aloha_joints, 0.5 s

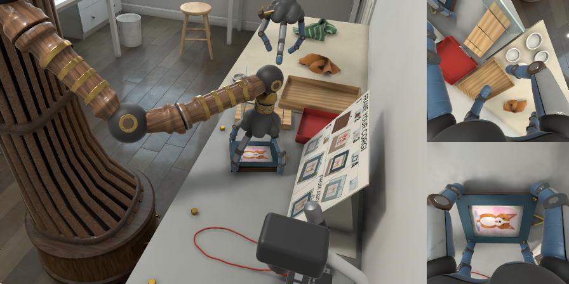R joints 17 44 -53 75 36 -105 68, 745 -91 25, -5 -1 -100, 84 -54 -3, 186, tips 0 -104 180, 103 -2 180, 0 101 180, -103 -1 179. L joints 41 83 -84 85 82 -95 44, 778 249 255, 1 0 -100, -100 -1 -1, 56, tips 0 38 179, 146 0 158, 0 -38 179, -146 0 158. Torso joints 360. Base. Camera 772 -1023 822, -14 76 -63, 98 20 2
[0.716, 1.444, -1.458, 1.486, 1.428, -1.663, 0.769, 0.29, 0.000, 0.038, 0.179, 0.146, 0.000, 0.158, 0.000, -0.038, 0.179, -0.146, 0.000, 0.158, 0.301, 0.770, -0.929, 1.314, 0.624, -1.831, 1.194, 0.95, 0.000, -0.104, 0.180, 0.103, -0.002, 0.180, 0.000, 0.101, 0.180, -0.103, -0.001, 0.179, 0.360, 0.000, 0.000, 0.000]

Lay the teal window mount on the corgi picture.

[0.715, 1.444, -1.458, 1.486, 1.428, -1.663, 0.768, 0.29, 0.000, 0.038, 0.179, 0.145, 0.000, 0.158, 0.000, -0.038, 0.179, -0.146, 0.000, 0.158, 0.300, 0.769, -0.929, 1.308, 0.624, -1.828, 1.192, 1.00, 0.000, -0.126, 0.169, 0.125, 0.001, 0.171, 0.001, 0.125, 0.170, -0.125, -0.001, 0.170, 0.360, 0.000, 0.000, 0.000]
